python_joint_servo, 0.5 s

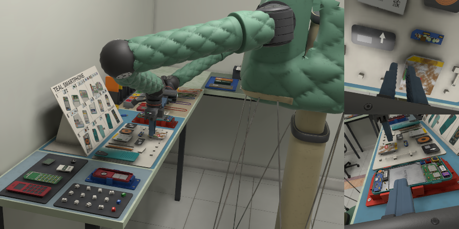R joints 40 66 -78 110 146 -39 75, 561 -211 65, -1 94 -34, 100 1 -1, 0. L joints 79 37 -117 123 62 -68 93, 526 83 41, 0 1 -100, 0 -100 -1, 16. Torso joints 830. Base. Camera 93 1714 723, 20 -92 -33, -97 -23 7
right.servo_j([0.690, 1.144, -1.362, 1.912, 2.548, -0.674, 1.312])
right.gripper.move(0.000)
left.servo_j([1.374, 0.647, -2.035, 2.143, 1.082, -1.193, 1.628])
left.gripper.move(0.016)
torso.move(0.830)
base.move(0.000, 0.000, 0.000)

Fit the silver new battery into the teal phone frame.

right.servo_j([0.690, 1.145, -1.362, 1.912, 2.549, -0.675, 1.311])
left.servo_j([1.435, 0.715, -2.031, 2.009, 1.209, -1.125, 1.368])
